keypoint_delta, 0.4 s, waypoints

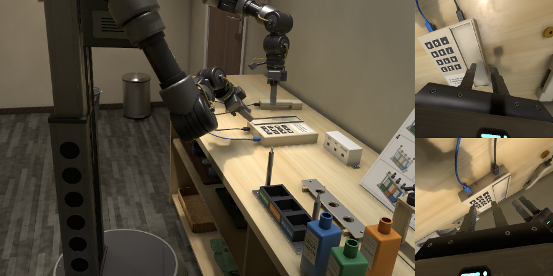R 165 507 1397, 65 67 36, -19 -32 93, 34. L 274 505 1554, 4 99 -11, 20 10 98, 34. Base. Camera 615, 2 40 92, 100 -5 0

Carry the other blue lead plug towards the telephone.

R483526497523444561533395528 L436515556519498493462504524 B500500500
